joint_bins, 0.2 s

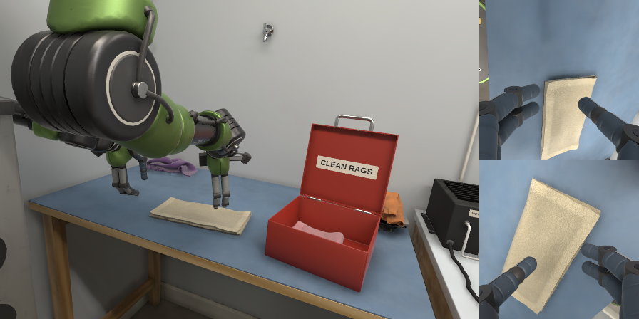R joints -4 -25 107 42 -38 119, 401 -146 101, 27 8 -96, -75 -61 -26, 51, tips 0 -35 145, 12 33 146, -12 34 146. L joints -57 -30 106 -70 -57 -83, 336 74 109, 44 -5 -90, 89 13 43, 44, tips 0 31 145, 12 -30 146, -12 -30 146. Torso joints 798. Base. Camera -257 -481 397, 89 38 -25, 41 -91 7

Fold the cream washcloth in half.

127 138 124 128 106 117 105 128 128 128 128 128 128 128 128 128 128 128 128 128 128 128 90 128 128 128 128 128 128 128 128 128 128 128 128 128
